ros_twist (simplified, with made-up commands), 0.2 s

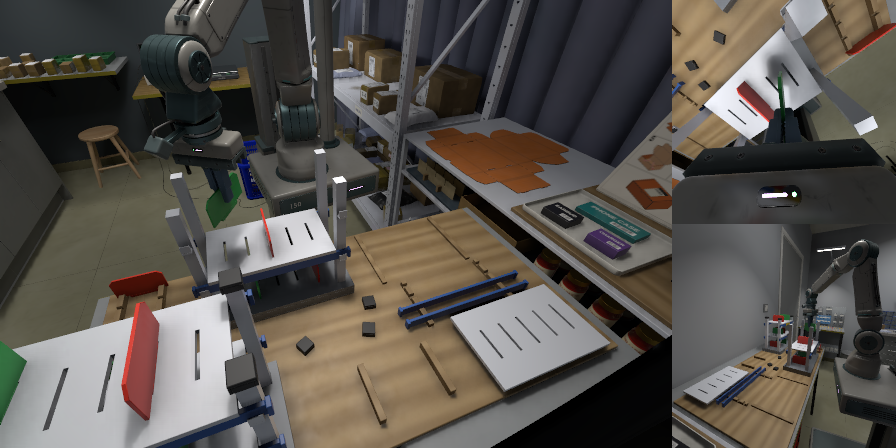R 354 -255 1103, -6 5 -100, -64 -77 0, 3. Base. Camera 881 -273 1420, -70 33 -63, 44 90 -1

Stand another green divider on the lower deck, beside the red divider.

twist: {linear: {x: 0.042, y: 0.245, z: -0.031}, angular: {x: -0.13, y: 0.07, z: 1.11}}
gripper: {position: 0.000}
cmd_vel: {linear: {x: 0.000, y: 0.000}, angular: {z: 0.00}}
